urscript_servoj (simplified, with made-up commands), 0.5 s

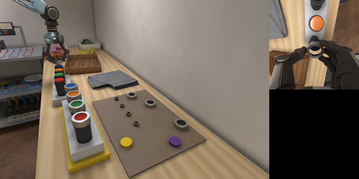R joints -34 57 -49 87 -132 -60 31, 809 64 982, -2 2 -100, -52 85 3, 52, tips 0 -34 175, 30 25 176, 0 41 178, -30 27 177. Torso joints 582. Camera -123 -554 1279, 88 9 -46, 11 -99 2
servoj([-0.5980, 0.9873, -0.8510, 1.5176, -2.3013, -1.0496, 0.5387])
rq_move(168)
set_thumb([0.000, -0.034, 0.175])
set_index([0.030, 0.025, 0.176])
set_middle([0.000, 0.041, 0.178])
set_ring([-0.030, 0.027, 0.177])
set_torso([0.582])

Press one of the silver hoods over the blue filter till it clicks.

servoj([-0.5948, 0.9917, -0.8445, 1.5193, -2.2914, -1.0389, 0.5322])
rq_move(193)
set_thumb([0.000, -0.002, 0.163])
set_index([0.030, 0.016, 0.173])
set_middle([0.000, 0.010, 0.170])
set_ring([-0.030, 0.014, 0.173])
